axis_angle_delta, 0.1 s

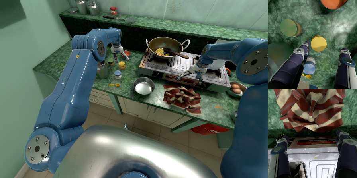R 659 -225 941, 0 0 -100, 0 100 0, 126, tips 0 -75 146, 12 74 147, -12 74 147. L 730 363 929, 12 10 -99, 35 -93 -5, 85, tips 0 87 140, 12 -15 157, -12 -15 157. Camera 146 22 1465, 51 18 -84, 32 -95 -1

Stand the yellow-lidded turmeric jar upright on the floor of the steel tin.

right position: 0.0 0.0 0.0; rotation: -0.05 -1.00 0.04 0.1
left position: 0.1 0.0 -0.5; rotation: 0.12 -0.89 -0.44 0.1; gripper: 8.5; thumb: 0.0 0.1 -0.1; index: 0.0 0.0 0.0; middle: 0.0 0.0 0.0
